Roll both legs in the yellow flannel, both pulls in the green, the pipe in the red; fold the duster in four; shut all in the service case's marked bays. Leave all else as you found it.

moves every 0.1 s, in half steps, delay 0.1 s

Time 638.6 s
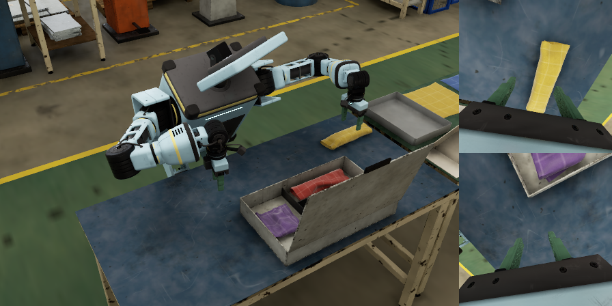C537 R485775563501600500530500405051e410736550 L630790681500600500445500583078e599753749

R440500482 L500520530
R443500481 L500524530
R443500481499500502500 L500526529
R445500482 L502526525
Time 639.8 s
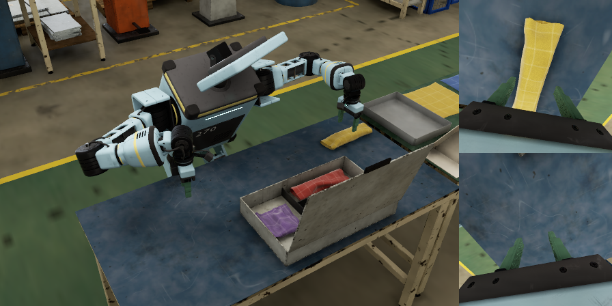C537 R461775556500600500530500405051e386741558 L629801692500600500445500583078e591756757

hold
L503504499
L504510500
L506518501
L507524499
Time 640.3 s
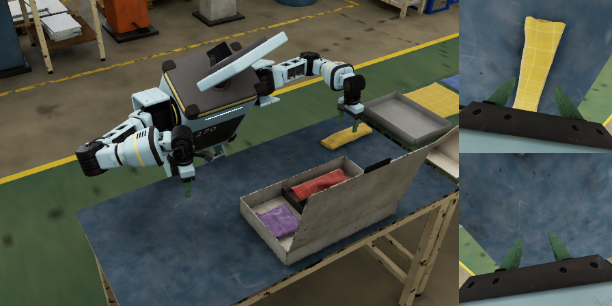C537 R461775556500600500530500405051e387741558 L630803692500600500445500583078e591756757

L507526499500502500500e501508498
L506526501
L504524502
L501526503500500500497
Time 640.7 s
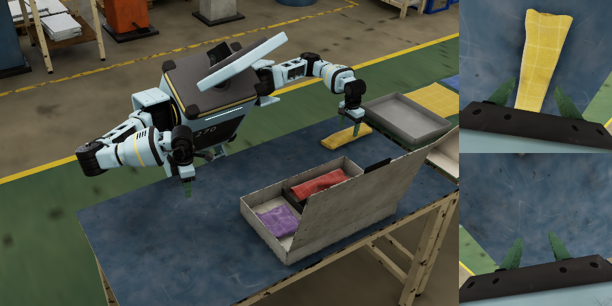C537 R461775556500600500530500405051e387741558 L632808692500600500445500584078e592757757

L502526501500500500497
L500524500
L500520500
L500514500
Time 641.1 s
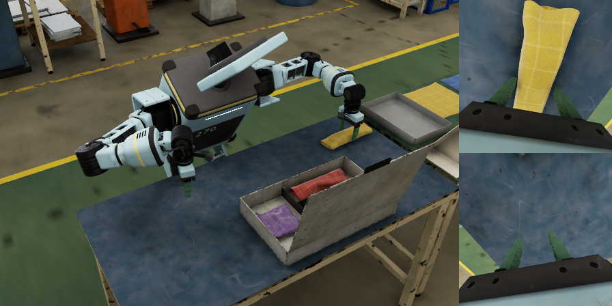C537 R461775556500600500530500405051e387741558 L632814692500600500445500584075e592757757

hold
hold
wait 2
L500500500500500500494
hold
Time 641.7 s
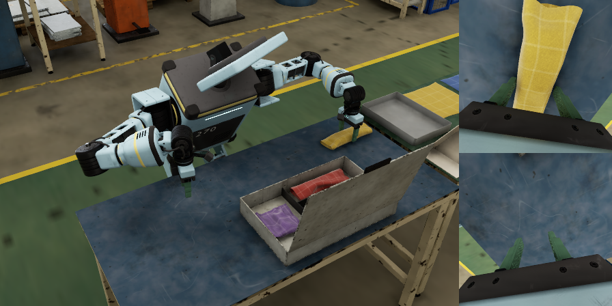C537 R461775556500600500530500405051e387741558 L632814692500600500445500584075e592757757

hold
hold
L500500500500500500492
hold
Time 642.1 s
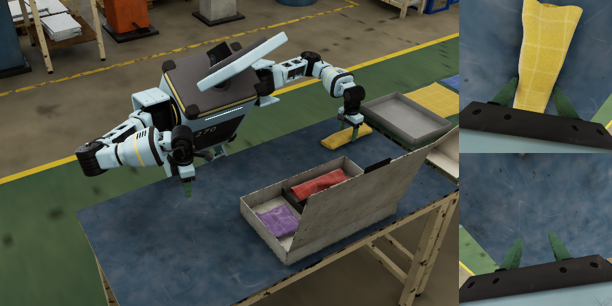C537 R461775556500600500530500405051e387741558 L632814692500600500445500584063e592757757

L500500500500500500490
hold
hold
L500500500500500500490
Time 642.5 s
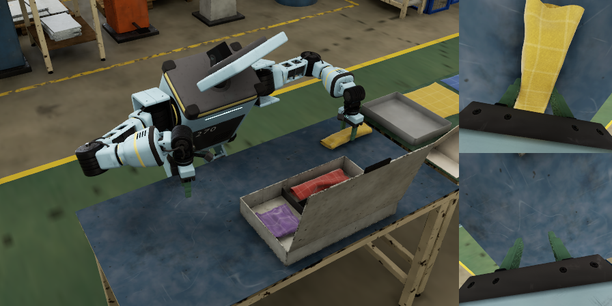C537 R461775556500600500530500405051e387741558 L632814692500600500445500584055e592757757

L500500500500500500490
L499504502501500503490
hold
hold
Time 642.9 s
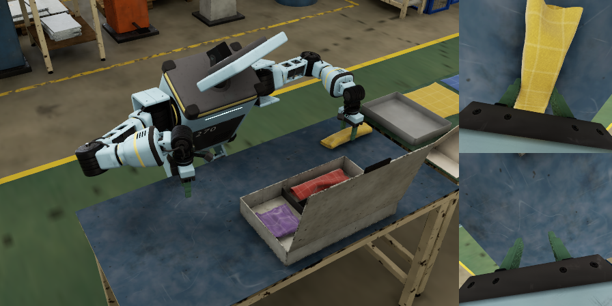C537 R461775556500600500530500405051e387741558 L632814692501600499446501584055e591757757

hold
hold
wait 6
L499500502
L499494502
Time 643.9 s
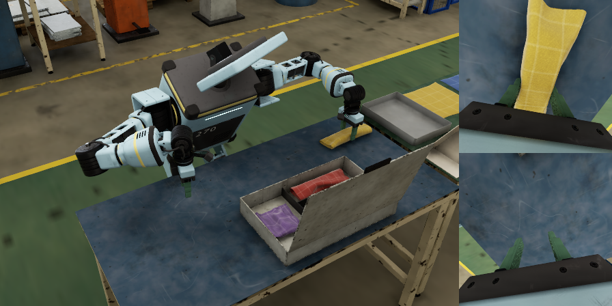C537 R461775556500600500530500405051e387741558 L632814692501600499446501584055e591757757

L500488500
L500484500502500501490
L501478498502500501490
L499472497502500501490
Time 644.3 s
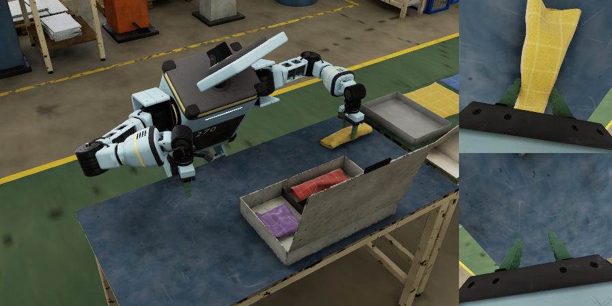C537 R461775556500600500530500405051e387741558 L632812692500600499446500584054e592756757

L499468497500500500490
L499468497
L501472498e501508498
L501478498e505504493
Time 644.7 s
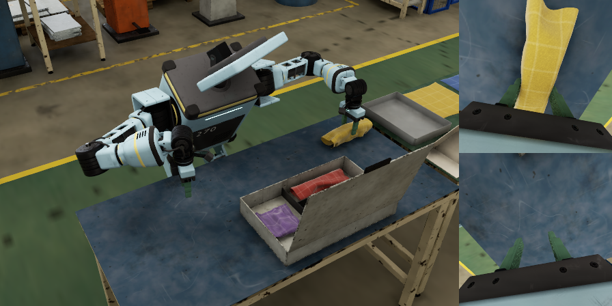C537 R461775556500600500530500405051e387741558 L632806691500600500445500584054e592756757

L501484498e504498495
L499488497e503498497
Re502494501 L501492498
hold
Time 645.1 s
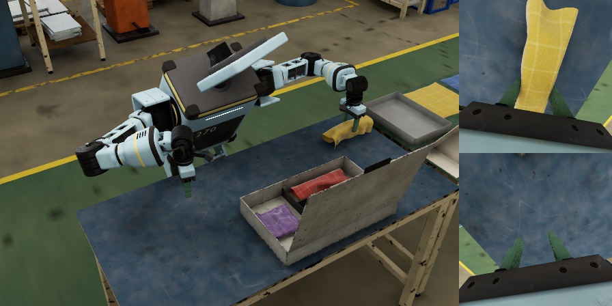C537 R461775556500600500530500405051e387741558 L632802691500600500445500584054e593756756

hold
hold
hold
hold
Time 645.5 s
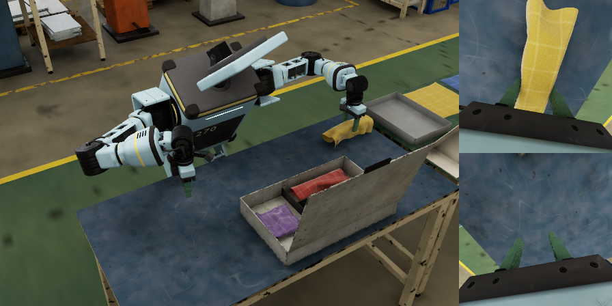C537 R461775556500600500530500405051e386740558 L632802691500600500446500584054e593755756

hold
hold
hold
hold
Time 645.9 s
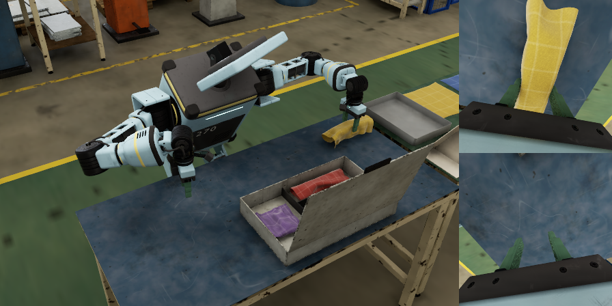C537 R461775556500600500530500405051e386740558 L632802691500600500446500584054e593755756

hold
hold
hold
L497494497
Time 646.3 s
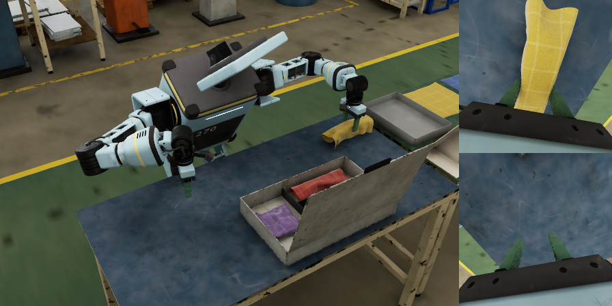C537 R461775556500600500530500405051e386740558 L632802691500600500446500584054e593755756

L497490492
L497484483501500498500e509504491
L493478477
L491474472
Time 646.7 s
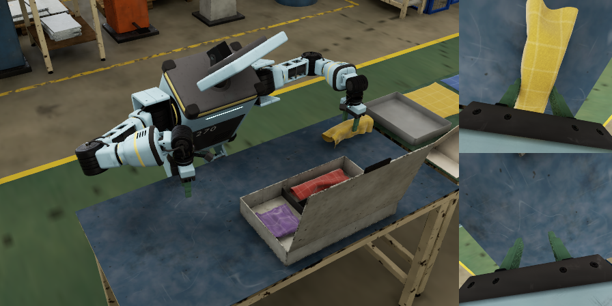C537 R461775556500600500530500405051e386740558 L631800689500600500446500584054e594756755

L490470467
L489466460
L488468458
L489470456
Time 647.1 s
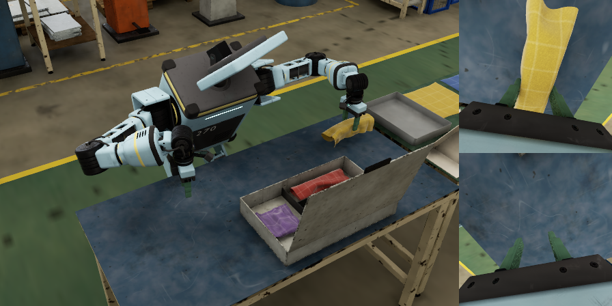C537 R461775556500600500530500405051e386740558 L629793681500600500446500584054e600752748

L487472455
L487476455
L487482455500502500500
L490486454
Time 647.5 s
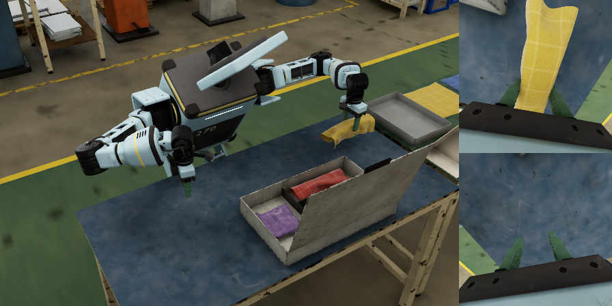C537 R461775556500600500530500405051e386740558 L627788672500600500446500584054e604749743

L489488451
L486490448
L486492443
L486492439
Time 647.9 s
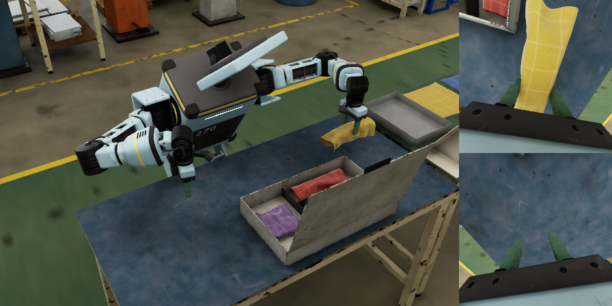C537 R461775556500600500530500405051e386740558 L624786661500600500446500584054e608745734

L484492438498500499500
L483490435
L484492432
L483494429498502499500
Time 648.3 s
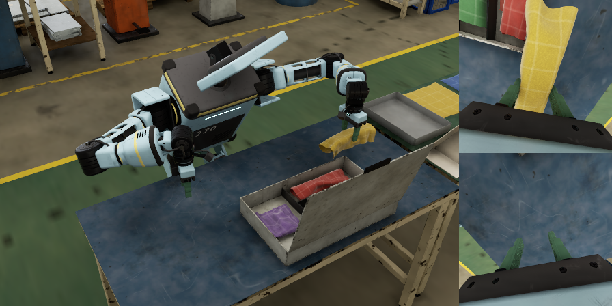C537 R461775556500600500530500405051e386740558 L621784645500600500446500584054e614740719

L483494429
L483492429
L483492429e504474432
L486494428
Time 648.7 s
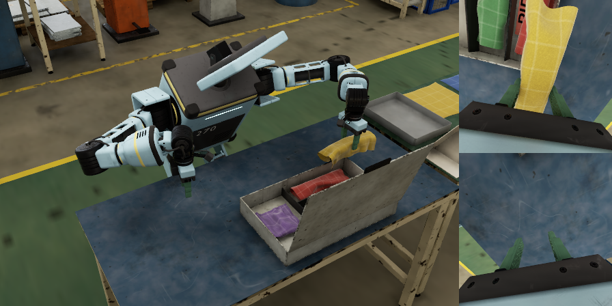C537 R461775556500600500530500405051e386740558 L617783630500600499447501585054e616736704

L488494429499500497500
L487496431
L488496433498502499500
L492496435
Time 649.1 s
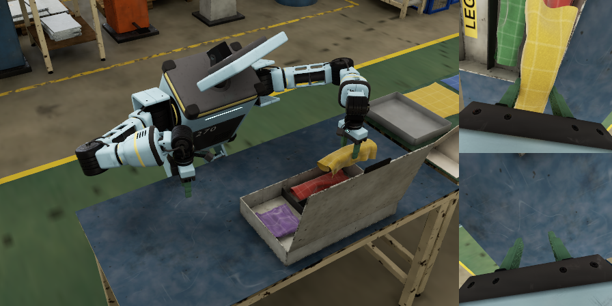C537 R461775556500600500530500405051e386740558 L615783616501600499447501585054e615734693

L494498438498500499500
L494500438
L496500439496500498500
L497502437497502497500e482492442
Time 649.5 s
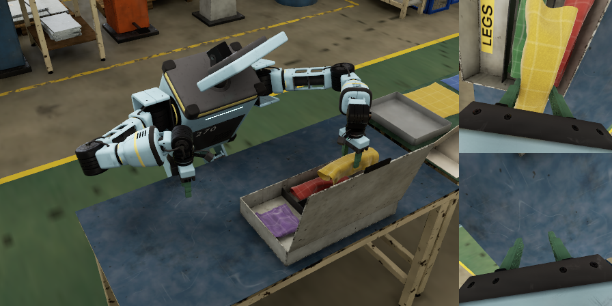C537 R461775556500600500530500405051e386740558 L613782600501600498447502585054e613733676

L498504436e478494440
L498504436e476496441
L499506438498500499500
L501506444496500498500
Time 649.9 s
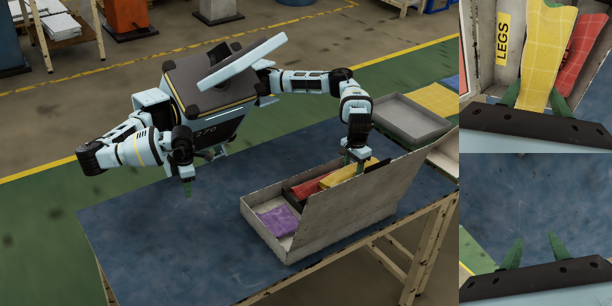C537 R461775556500600500530500405051e386740558 L613784586502600497448504585054e607732662

L503510449
L504508456498502499500
L505508463
L507512470
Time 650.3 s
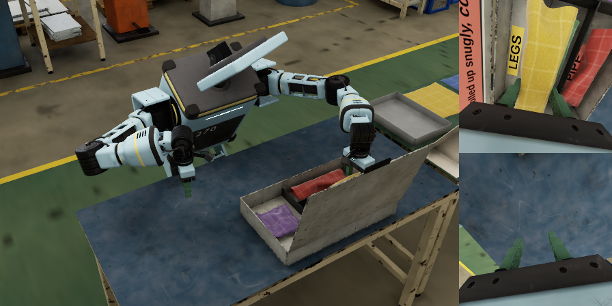C537 R461775556500600500530500405051e386740558 L614786576502600496449505586054e603734655

L509514475
L508518477
L507522479
L507522484
